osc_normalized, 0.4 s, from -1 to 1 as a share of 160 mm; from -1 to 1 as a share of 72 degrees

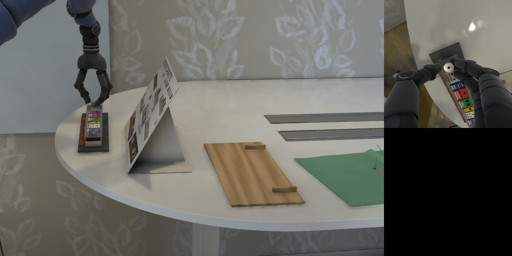R 588 355 1129, 1 -2 -100, 74 -67 2, 27, tips 0 -25 177, 15 24 178, -15 24 178. Base. Camera 26 -1664 1728, 41 85 -32, 90 -43 2

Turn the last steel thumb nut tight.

[0.003, -0.009, -0.015, 0.005, 0.003, 0.455, 0.64, 0.000, 0.000, 0.000, 0.000, 0.000, 0.000, 0.000, 0.000, 0.000, 0.000, 0.000, 0.000]
